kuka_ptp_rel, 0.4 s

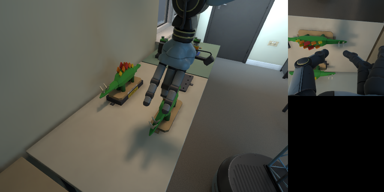R joints -44 40 -58 94 -141 -62 86, 764 55 258, 8 0 -100, 34 94 3, 44, tips 0 -35 176, 30 125 157, 0 33 178, -30 125 157. Torso joints 480. Base. Camera 808 509 569, 8 -79 -61, -99 -12 2

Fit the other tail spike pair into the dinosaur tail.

PTP_REL {A1 0.65, A2 -0.62, A3 0.44, A4 -1.44, A5 -2.70, A6 -4.24, A7 1.40}
GRIP(44.8)
